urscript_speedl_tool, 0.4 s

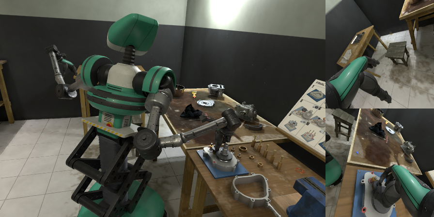R 278 517 785, -5 100 -2, 24 3 97, 3, tips 18 33 106, 19 59 108, 7 45 66, -10 42 59, -21 41 53. L -676 413 1496, 0 100 0, -50 0 -86, 96, tips 15 12 123, 21 -106 124, 4 -106 125, -13 -107 122, -28 -104 102. Base. Camera 581, 2 39 92, 100 -6 0

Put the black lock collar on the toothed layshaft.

speedl(in_tool([-0.002, 0.000, 0.008, 0.01, 0.03, 0.00]), a=5) # right
rq_move(255) # right
set_thumb([0.000, 0.000, 0.000]) # right
set_index([0.000, 0.000, 0.000]) # right
set_middle([0.000, -0.002, 0.002]) # right
set_ring([0.000, 0.000, 0.000]) # right
set_little([-0.001, 0.000, 0.002]) # right
speedl(in_tool([0.000, 0.000, 0.000, 0.00, 0.00, 0.00]), a=5) # left
rq_move(0) # left
set_thumb([0.000, 0.000, 0.000]) # left
set_index([0.000, 0.000, 0.000]) # left
set_middle([0.000, 0.000, 0.000]) # left
set_ring([0.000, 0.000, 0.000]) # left
set_little([0.000, 0.000, 0.000]) # left
set_base([0.000, 0.000, 0.000])
